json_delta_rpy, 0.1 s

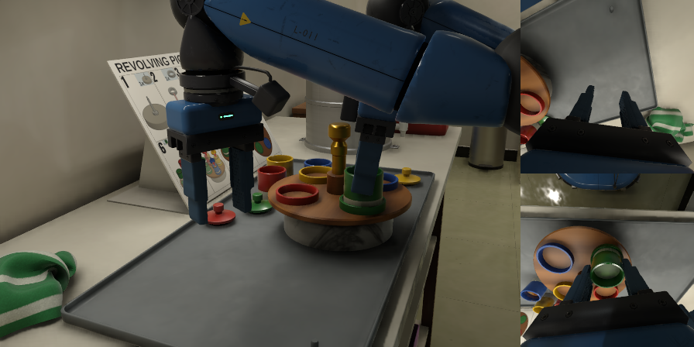R 416 49 110, 15 3 -99, -21 98 0, 53. L 536 240 123, 0 0 -100, 52 85 0, 47. Base. Camera 272 687 324, 41 -86 -30, -91 -42 -3

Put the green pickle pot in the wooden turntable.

{"right": {"position": {"x": 0.4, "y": -0.2, "z": -0.1}, "rotation": {"roll": 0.0, "pitch": -0.1, "yaw": 0.2}, "grip": 0.69}}
